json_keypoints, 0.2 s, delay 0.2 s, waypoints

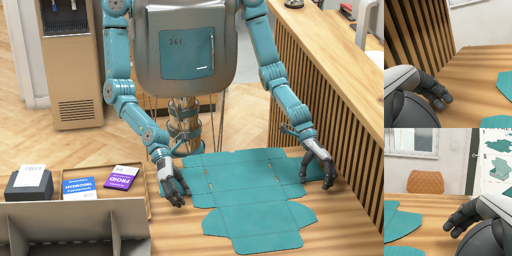R 661 -101 824, 49 49 -72, 85 -45 28, 60, tips 15 9 124, 21 84 125, 4 84 125. L 659 310 821, 45 -28 -85, -72 -67 -15, 59, tips 16 -10 124, 21 -84 125, 4 -84 125. Base. Camera 2038 -297 1913, -84 14 -52, 17 99 -1
{"right": {"points": [602.1, -159.5, 910.8, 627.2, -82.9, 813.3, 695.3, -118.7, 835.6], "thumb": [15.3, 9.3, 123.9], "index": [21.1, 84.3, 125.4], "middle": [4.2, 84.4, 125.4]}, "left": {"points": [604.9, 343.7, 922.5, 630.0, 282.9, 814.6, 687.1, 336.3, 826.8], "thumb": [15.6, -10.4, 124.0], "index": [21.0, -84.5, 125.4], "middle": [4.2, -84.3, 125.4]}, "base": [0.0, 0.0, 0.000]}

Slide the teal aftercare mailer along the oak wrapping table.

{"right": {"points": [542.9, -165.2, 908.9, 567.4, -88.0, 810.9, 638.4, -125.5, 834.9], "thumb": [13.2, 6.2, 123.6], "index": [21.1, 84.4, 124.6], "middle": [4.1, 83.8, 125.3]}, "left": {"points": [548.0, 338.0, 920.9, 571.5, 276.5, 812.4, 631.2, 332.1, 825.3], "thumb": [13.6, -6.4, 124.0], "index": [21.0, -84.6, 124.7], "middle": [4.2, -83.6, 125.3]}, "base": [0.1, 0.2, 0.000]}
